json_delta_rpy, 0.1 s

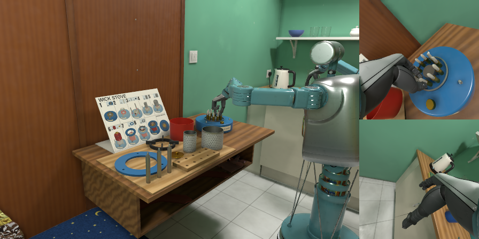R 424 -521 249, 0 0 -100, 88 -48 0, 96, tips 15 -12 123, 21 106 124, 4 106 125. L 629 266 118, 1 0 -100, -98 -20 -1, 6, tips 15 -32 125, 15 -61 126, 7 -44 71. Base. Camera -422 1443 538, 74 -61 -29, -63 -78 2

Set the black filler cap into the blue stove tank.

{"left": {"grip": 0.08}}
